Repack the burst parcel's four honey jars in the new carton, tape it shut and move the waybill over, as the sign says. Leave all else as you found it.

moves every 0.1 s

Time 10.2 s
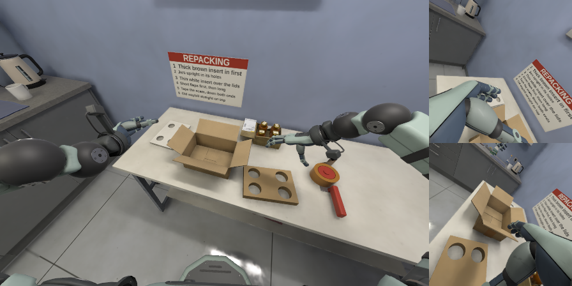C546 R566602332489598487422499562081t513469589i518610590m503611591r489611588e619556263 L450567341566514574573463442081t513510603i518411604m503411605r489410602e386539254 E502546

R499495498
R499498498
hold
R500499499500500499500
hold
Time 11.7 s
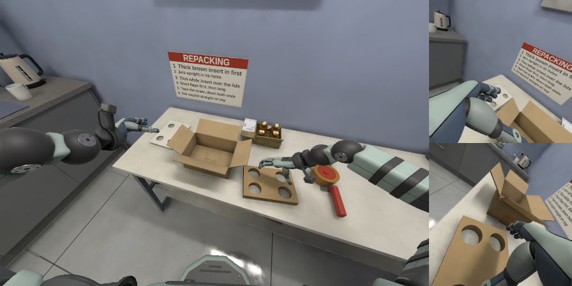C546 R566637331490598486421501561081t513473593i518606593m503608593r489607591e620569266 L449574342572545553565483426081t513510603i518411604m503411605r489410602e381551255 E502546

R500523499t500498499i500502499m500501500 L496506500497512513500
R500513499i500501500m500499501 L495506499498513513500
L494506498499513513500
L493506498499513512500
L492506497499514512500
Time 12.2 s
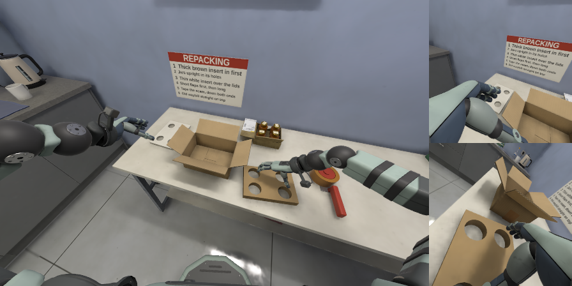C546 R566641331490598486421500561081t512472592i518607593m503607594r489607591e620571267 L446578341569563535549494413081t513510603i518411604m503411605r489410602e380555254 E502546

L491506497500514512500
L491505497501514511500
L490504496501515510500
L489504495502515510500
L488504495503515510500
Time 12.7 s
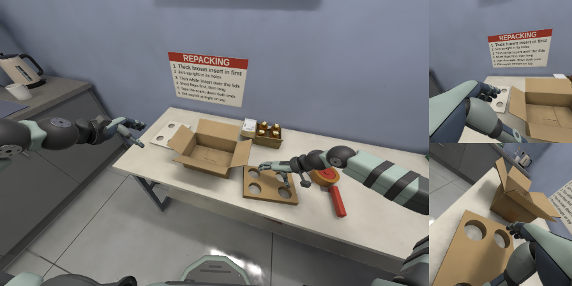C546 R566641331490598486421500561081t512472592i518607593m503607594r489607591e620571267 L440582339562576519524504403081t513510603i518411604m503411605r489410602e378559252 E502546

L487504495503515510500
L486503494504515509500
L486503494505515509500
L485503494506515509500
L484502493506515508500
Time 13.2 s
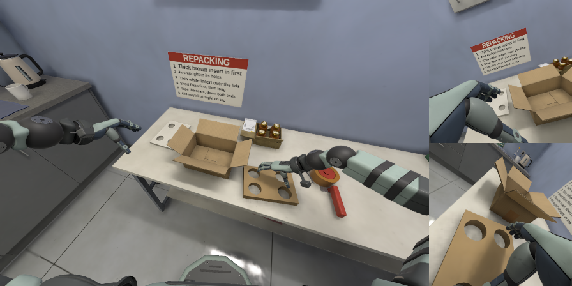C546 R566641331490598486421500561081t512472592i518607593m503607594r489607591e620571267 L433584337553584511498513401081t513510603i518411604m503411605r489410602e376565249 E502546

L483502492507515508500
L483502492508515508500
L484501493508514507500
L485501493507513506500
L488501495505510505500
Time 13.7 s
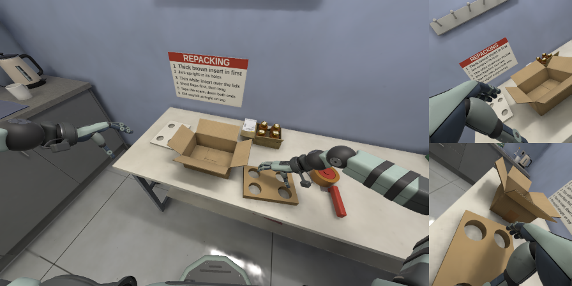C546 R566641331490598486421500561081t512472592i518607593m503607594r489607591e620571267 L423585333544590510469525408081t513510603i518411604m503411605r489410602e376570246 E502546

L492500496504507503500
L496500497502504502500
hold
hold
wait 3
R500499498 L501498498
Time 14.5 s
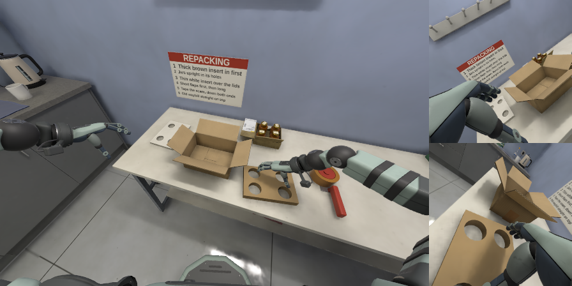C546 R566641331490598486421500561081t512472592i518607593m503607594r489607591e620571267 L421586333542590510463526411081t513510603i518411604m503411605r489410602e375571246 E502546

hold
L501499498
hold
hold
R499510501
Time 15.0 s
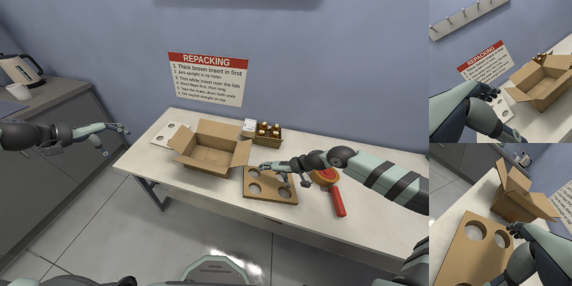C546 R566641331490599486421500561081t512472592i518607593m503607594r489607591e620571267 L422585333542590510464526411081t513510603i518411604m503411605r489410602e375571246 E502546

R498520503
R498524503
R499523502
R499521500
R500516499
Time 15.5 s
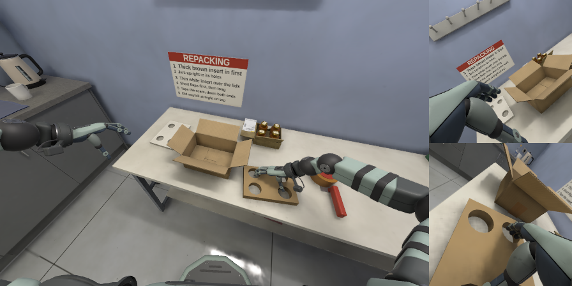C546 R565654332490598486421501561081t512472592i518607593m503607594r489607591e618575270 L422585333542590510464526411081t513510603i518411604m503411605r489410602e375571246 E502546

R501509498
hold
R500500499
hold
Rt500501501i500496502m500498501r500498502
Rt500505504i500493505m500495504r500494504
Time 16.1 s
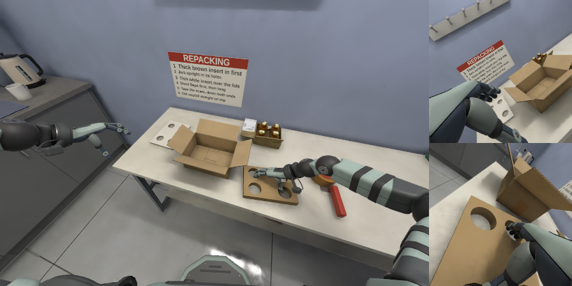C546 R565655332490598486421500561081t512472593i518606594m503607594r489607592e618576271 L422585333542590510464526411081t513510603i518411604m503411605r489410602e375571246 E502546

Rr500494504
Ri500495504m500495504r500494504
Ri500494503m500495503r500495503
Rt500502501i500498501m500495504r500495503
Rt500502501m500495503r500495503
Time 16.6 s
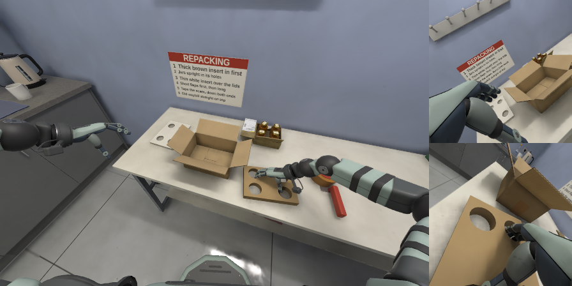C546 R565655332490598486421500561081t512478597i518598599m503599600r490598597e618576271 L422585333542590510464526411081t513510603i518411604m503411605r489410602e375571246 E502546

Rt500503502m500495503r500496503
Rt500504502m500494503r500496503
Rt500504503m500495503r500499500
R501500499t500504502m500495502r500500499
Rt500502501m500495501
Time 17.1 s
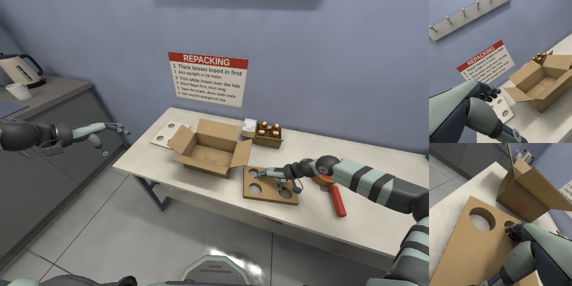C546 R565655332490598486421500561081t512482600i518598599m503591604r490595599e618576271 L422585333542590510464526411081t513510603i518411604m503411605r489410602e375571246 E502546

Rt500498499m500495501
Rt500509503i500496502m500498501
Rt500519505i500491503m500496501
Rt501527506i500488504m500494501r500498501
Rm500492501
Rt500522504r500497501
Rm500491501
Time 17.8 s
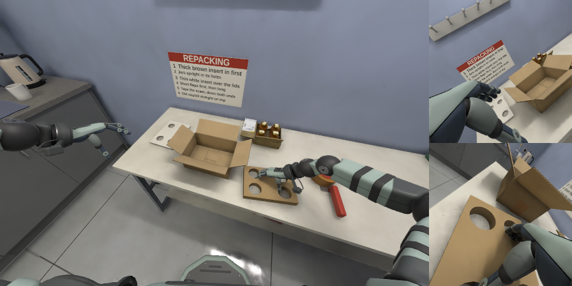C546 R565655332490598486421501561081t513488602i517595600m503591605r490595599e618576271 L422585333542590510464526411081t513510603i518411604m503411605r489410602e375571246 E502546

Rt499520504
hold
R501499499
R504494498
R509488497
R517486495
R523486493
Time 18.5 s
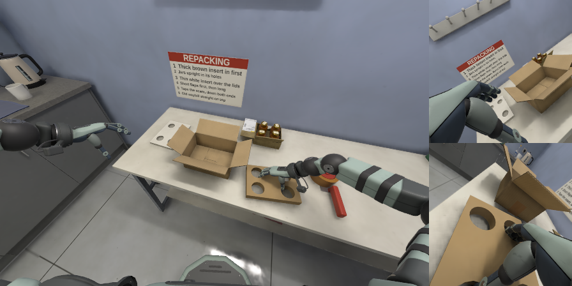C546 R568652332490599486421500561081t512488602i517595600m503590605r490595599e620574268 L422585333542590509464526411081t513510603i518411604m503411605r489410602e375571246 E502546

R520478494
R512467497
R505460499e504490492
R501458499t499518503i501490503r499497501
R500457499
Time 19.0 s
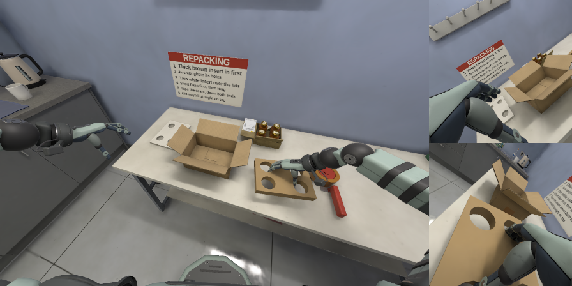C546 R575635330490599486421500561081t512488602i517595600m503590605r490595599e622569262 L422585333542590509464526411081t513510603i518411604m503411605r489410602e375571246 E502546

R500457499
R500459499
R500462499
R500470500
R500479500
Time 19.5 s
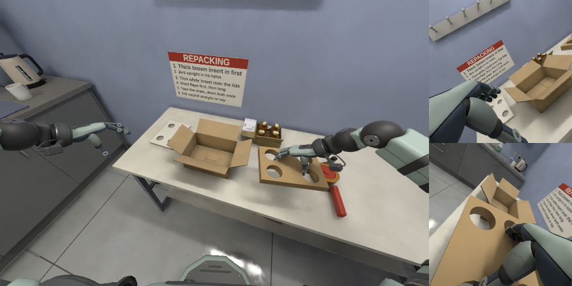C546 R575615330490599486421500561081t513489602i517595600m503591605r490595599e622561261 L422585333542590510464526411081t513510603i518411604m503411605r489410602e375571246 E502546

R500489499
hold
R500499499t498517503i502490504m500490501
hold
R499499500
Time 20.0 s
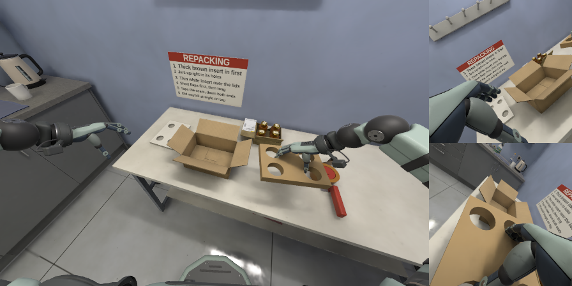C546 R575612330490598486421500561081t512489602i517595600m503590605r490595599e622560261 L422585333542590510464526411081t513510603i518411604m503411605r489410602e375571246 E502546

R491498504500501500500
R480497509
R467498515500502500500
R457499521500503500500e483496529
R452499523500503500500t498516503r499496502e479498533
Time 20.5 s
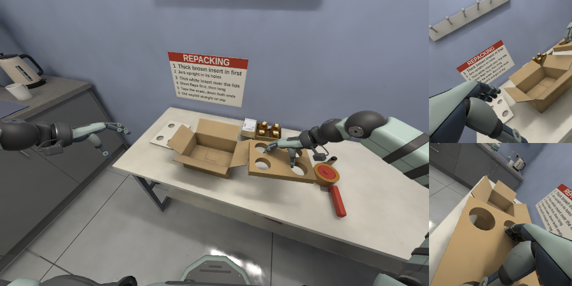C546 R562611337490598486423501563081t512488602i517595600m503590605r490595599e617558270 L422585333542590510464526411081t513510603i518411604m503411605r489410602e375571246 E502546

R452499523501503500500
R452499523501503500500
R453499523500503500500
R453500523500503501500t499517503r499495502
R452499523501502501500
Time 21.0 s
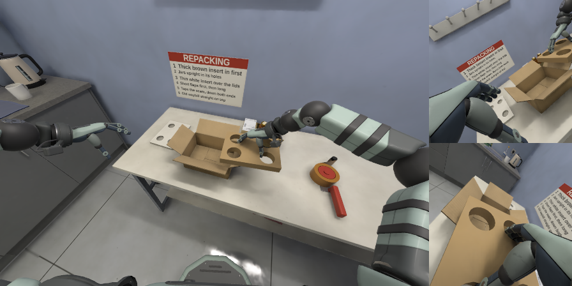C546 R536611350489598486426501567081t511488602i517594601m503590605r490594599e601556287 L422585333542590510464526411081t513510603i518411604m503411605r489410602e376571246 E502546

R453499523501502500500
R453499523501503500500e456502527
R453500523500503500500
R453500522500503500500
R453499523501503500500
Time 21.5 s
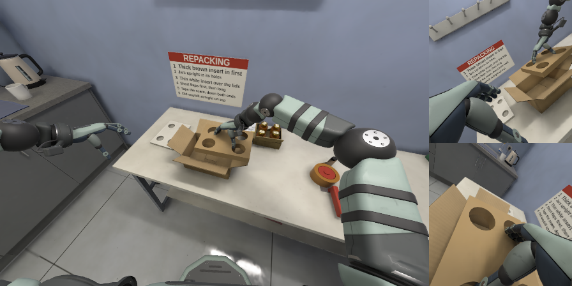C546 R510612363488598486429501571081t512488602i517595601m503590605r490594600e577556300 L422586332542590510464526411081t513510603i518411604m503411605r489410602e376571245 E502546

R457502521501503500500t500516503r499494502
R472517513
R488531505
R500531501
R503522499
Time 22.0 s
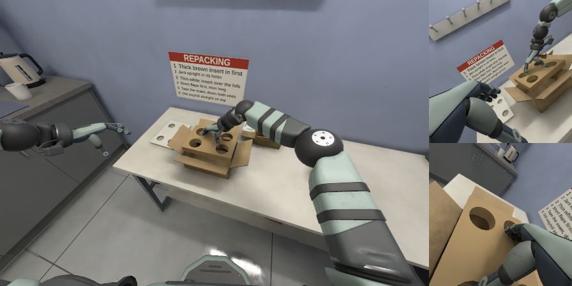C546 R498622369488598487431501572081t513488602i517595601m503590605r490594600e562562304 L422586332542590510464526411081t513510603i518411604m503411605r489410602e376571245 E502546

R502511498
R500503498
Rt498515503i502491503
hold
hold
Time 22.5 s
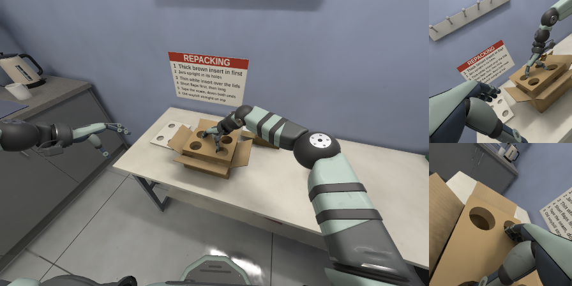C546 R498625370488598487431501572081t513488602i517594601m503590605r490594600e562563304 L422586332542590510464526411081t513510603i518411604m503411605r489410602e376571245 E502546

hold
hold
R502498498
hold
R502499499
hold
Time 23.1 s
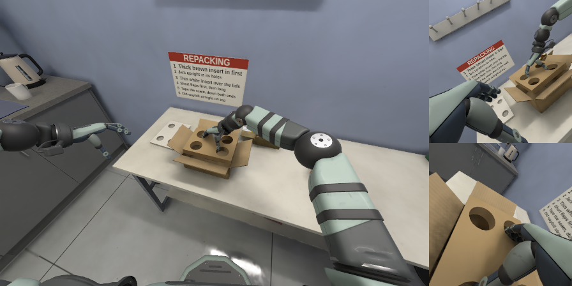C546 R498625370488598487431501573081t513487602i517594601m503589605r490593600e563563304 L422586332542590510464526411081t513510603i518411604m503411605r489410602e376571245 E502546

hold
R499502499500500501500
R498504499
R497506499t497516503
R498505500
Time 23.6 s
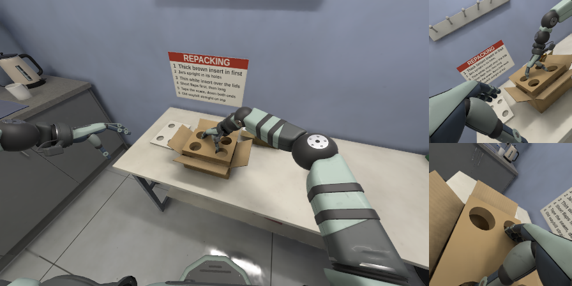C546 R497627370487598487431500573081t513487602i517594601m503589605r490593600e562565305 L422586332542590510464526411081t513510603i518411604m503411605r489410602e376571245 E502546

R499503499
hold
hold
hold
R501500499
R501502499
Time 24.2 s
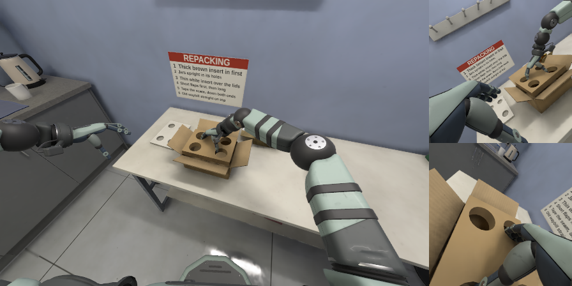C546 R496628370487598487431500573081t512487602i517594601m503589605r490593600e561565305 L422586332542590510464526411081t513510603i518411604m503411605r489410602e376571245 E502546

R501504498
R501504498
R501504499
R501504499t498516503m500490502
R501504498
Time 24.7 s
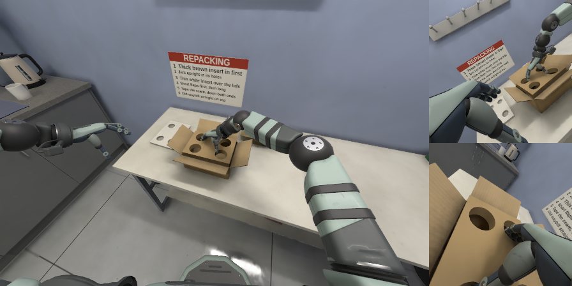C546 R496631370487598487431500572081t512487602i517594601m503589605r490593600e561567305 L422586332542590510464526411081t513510603i518411604m503411605r489410602e376571245 E502546

R501503498
R502502499
R501501499
R501500498500500501500
hold
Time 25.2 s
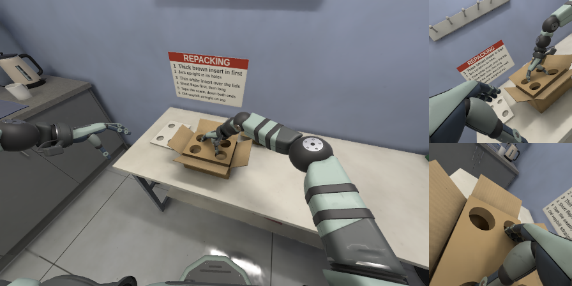C546 R496632370487598487431500573081t512487602i517594601m503589606r490593600e561568305 L422586332542590510464526411081t513510603i518411604m503411605r489410602e376571245 E502546

hold
R501504499e497508501
R501510499
R501513498
R501512498
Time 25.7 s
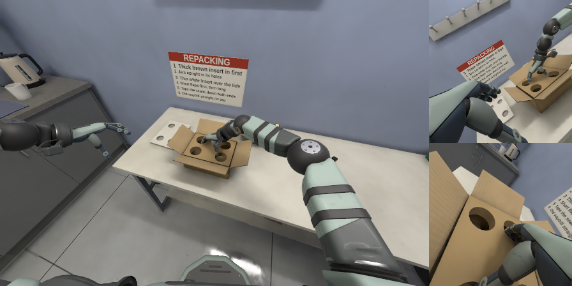C546 R496636370486598487431500573081t512487602i517594601m503589606r490593600e561571305 L422585332542590510464526411081t513510603i518411604m503411605r489410602e376571245 E502546

R501513498
R501512499
R500513499
R501513499
R501513498
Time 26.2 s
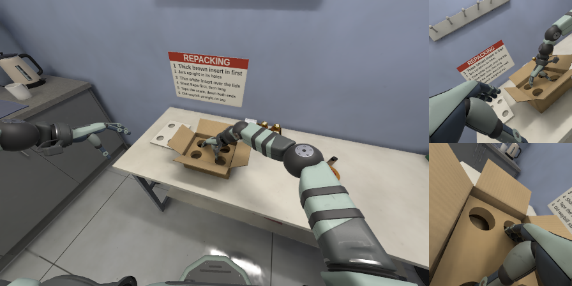C546 R496644370486598487431500573081t512487602i517594601m503589606r490593600e560575305 L422585332542590510464526411081t513510603i518411604m503411605r489410602e376571245 E502546

R501512498
R501512498
R501512499
R501511499
R501510498
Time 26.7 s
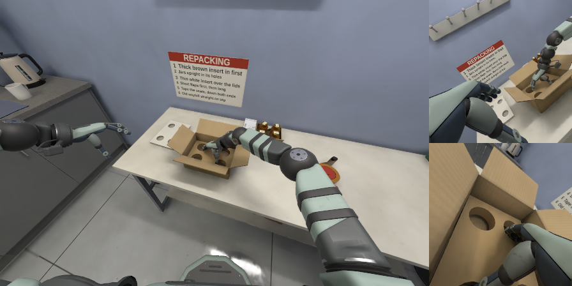C546 R496650370486598487431500573081t512487602i517594601m503589606r490593600e559579305 L422585332542590510464526411081t513510603i518411604m503411605r489410602e376571245 E502546

R501508498
R501506499
R501503499t499516503i503492503m499490501r498494502
hold
hold
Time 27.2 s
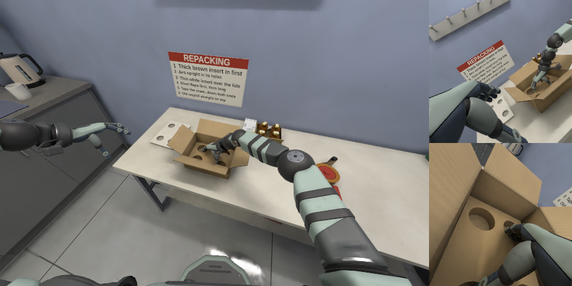C546 R496653370487598487431500573081t512488602i517594601m503589606r490593600e558581305 L422585332542590510464526411081t513510603i518411604m503411605r489410602e376571245 E502546

hold
Rt499512503i502494502m500492501r499495502
Rt500504501i501498501m500497500r500498501
Rt500500499i500501500m500501500r500501500
Rt500500499i500501499r500501499
Rt499499499i500501499m500501499r500501499
Rm500501499r500501499
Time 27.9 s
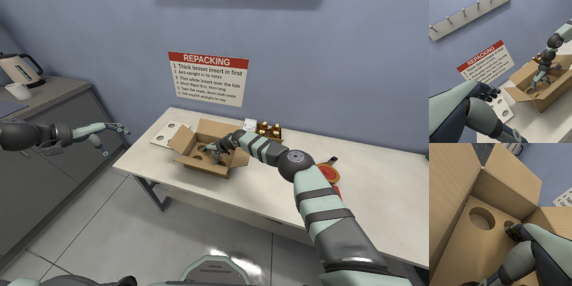C546 R496653370487598487431500573081t513485601i517596600m503591605r490595599e558581305 L422585332542590510464526411081t513510603i518411604m503411605r489410602e376571245 E502546

Rt499497499i501503498m500503498r499503498
Rt499493496i501508494m500509494r499508495
Rt500490494i501511492m500510494r499510493
Rt500493495i500507495m500508494r500506496
Rt501497498i500502499r500501499
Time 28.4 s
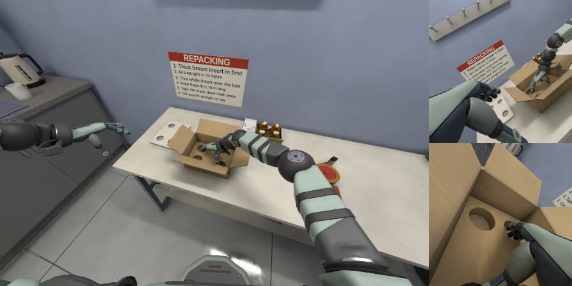C546 R496653370486598487431500573081t512476595i518606593m503601598r489604593e558581305 L422585332542590510464526411081t513510603i518411604m503411605r489410602e376571245 E502546

Ri500498502
Ri500497503r500499501
Ri500497502
Ri500498502
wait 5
R500499498
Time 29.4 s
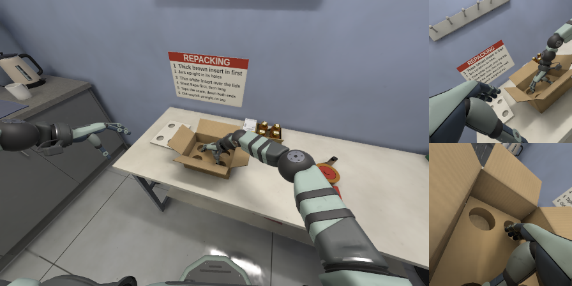C546 R496653370486598487431500573081t513476596i518602596m503602597r489603594e558581305 L422585332542590510464526411081t513510603i518411604m503411605r489410602e376571245 E502546

hold
hold
hold
R501488498
R501475498
R502462499
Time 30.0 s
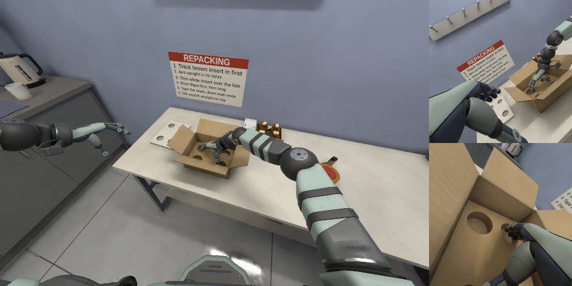C546 R496648370486598487431500573081t513476596i518602596m503602597r489603594e560578305 L422585332542590510464526411081t513510603i518411604m503411605r489410602e376571245 E502546

R502454499
R501447499e502474499
R500444498
R501446499
R501450499
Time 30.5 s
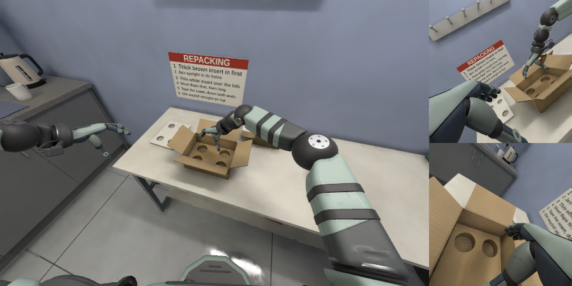C546 R496622370486598488431500573081t513476596i518602596m503602597r489603594e562563304 L422586332542590510464526411081t513510603i518411604m503411605r489410602e376571245 E502546

R501461499
R501473499
R501486498
hold
hold
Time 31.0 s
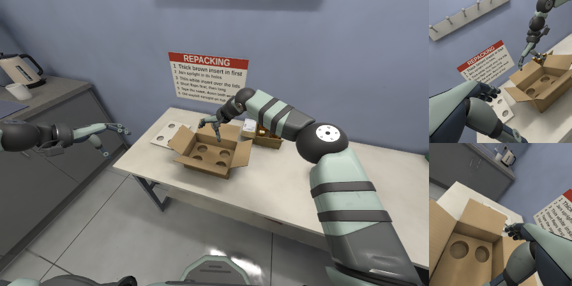C546 R496609370486598487431500572081t513476596i518602596m503602597r489603594e560556303 L422586332542590510464526411081t513510603i518411604m503411605r489410602e376571245 E502546

hold
hold
B501499501
B506494508
B517486521
B529476536
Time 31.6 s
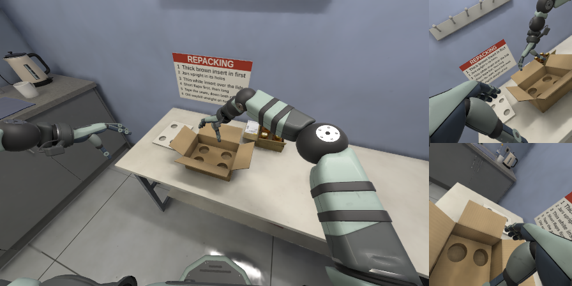C546 R497609371487598488431500572081t513476596i518602596m503602597r489603594e561556303 L423586333542590510464527411081t513510603i518411604m503411605r489410602e376571248 E502546

R504502503499500500500 B538468547
B543464553
B544464553
B540467549
B532473541
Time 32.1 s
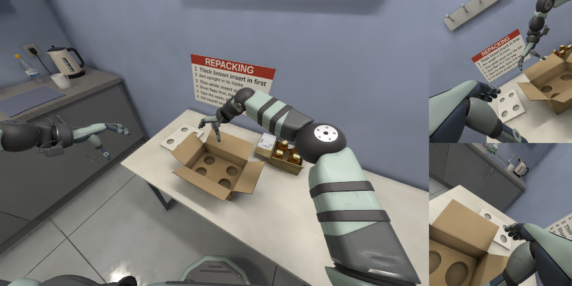C546 R496610370486598486431501572081t513476596i518602596m503602597r489603594e558556302 L422586332541591509463526411081t513510603i518411604m503411605r489410602e375571245 E502546

B521482528
B509492512
hold
hold
hold
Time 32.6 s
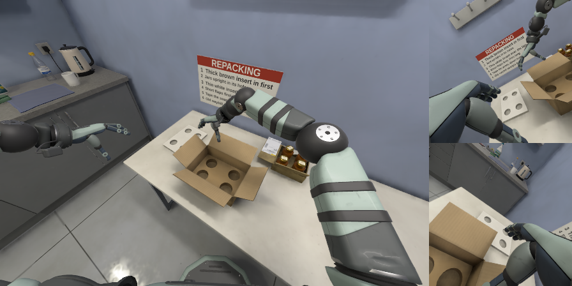C546 R496609370487598487431500572081t513476596i518602596m503602597r489603594e560556303 L422586332542590510464527411081t513510603i518411604m503411605r489410602e376572245 E502546

hold
hold
hold
hold
hold
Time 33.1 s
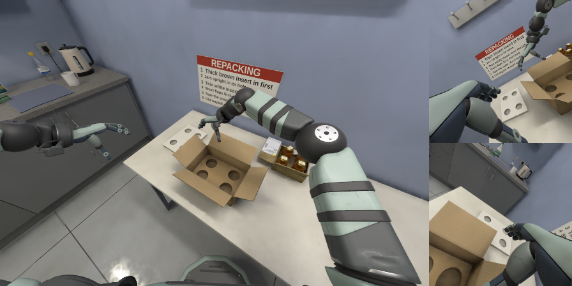C546 R496610370487598487431501572081t513476596i518602596m503602597r489603594e560556303 L422586332542590509464526411081t513510603i518411604m503411605r489410602e376571245 E502546

hold
hold
Rt500501501i500498501m501500501r500499501
Rt500505503i501495504m501497503r500484505
Rt500509505i502491506m502492505r500449498
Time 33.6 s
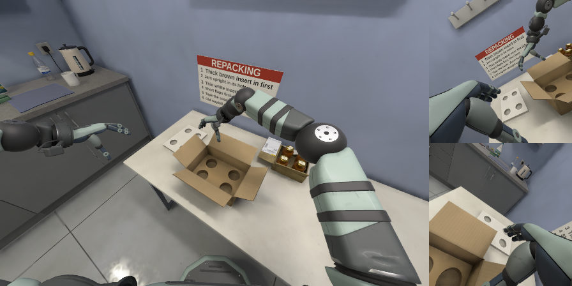C546 R496610370487598487431501572081t513479597i518600599m504601599r489594597e560556303 L422586332542590510464526411081t513510603i518411604m503411605r489410602e376571245 E502546

Rt501511506i502489506m502489506r502436476
Rt499509505i501491505m501490506r502450461
Rt500506503m501494503r503478467
hold
Rm500499500r500499494
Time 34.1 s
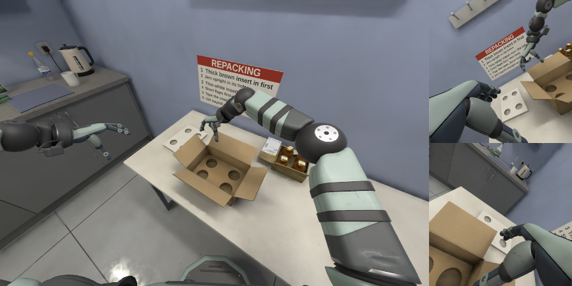C546 R496610370487598487431501572081t513490603i519589604m506590605r492534560e560556303 L422586332542590510464526411081t513510603i518411604m503411605r489410602e376571245 E502546

Rr500500495
hold
Rr500500497
hold
hold
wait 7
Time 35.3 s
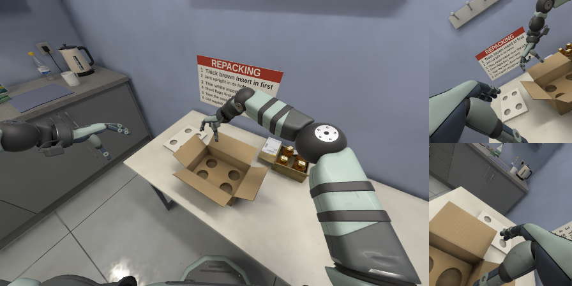C546 R496610370487598487431501572081t513490603i519589604m505590605r492534555e560556303 L422586332542590510464526411081t513510603i518411604m503411605r489410602e376571245 E502546

R512500497t500507501i500494501m500496500
R525501496t500510501i500491501m500493500
R540502494500500501500t500512501i501489501m500490501
R549503493499501501500t499511500i501489500m500489500
R554504493t500505500i500495500m500489500
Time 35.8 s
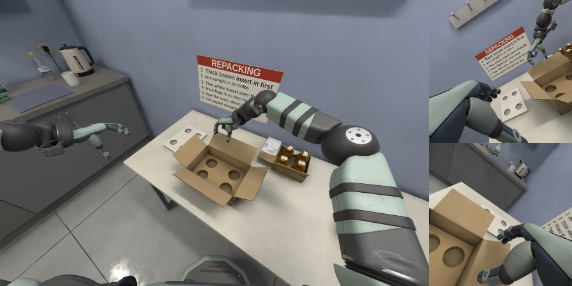C546 R513611368486598486432500573060t513504605i520575605m505578605r492534555e574556301 L422586332542590510464526411081t513510603i518411604m503411605r489410602e376571245 E502546

R553504493t500505500i500496500m500495500
R553503493499500501500i500497500m500496500e534505488
R553503492t500506500i500498500m500499500e532507487
R554504492t500501500
R554504493499501501500t500503500i500499500m500498500
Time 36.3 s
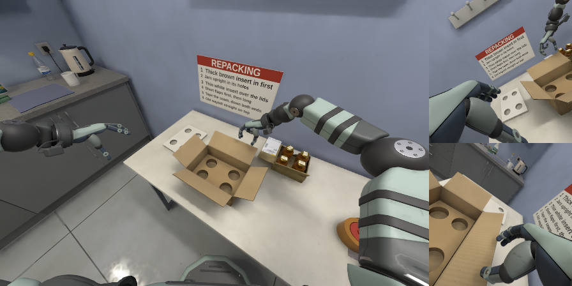C546 R541613364485598485432500573052t513508605i520572605m505573605r492534555e593558293 L422586332542590510464526411081t513510603i518411604m503411605r489410602e376571245 E502546

R554503493t500498500
R553503493m500499500
R553504493
R553504493499500501500
R554503493499501501500
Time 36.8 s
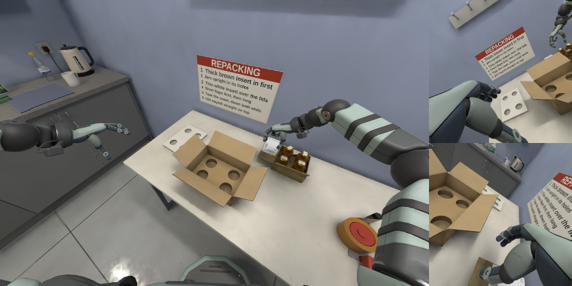C546 R570615361483597484433500574052t513507605i520572605m505572605r492534555e603558285 L422586333542590510464526411081t513510603i518411604m503411605r489410602e375571245 E502546

R553504493
R551509493
R544515494500500500500
R528527496e499519506
R511537498e499523506
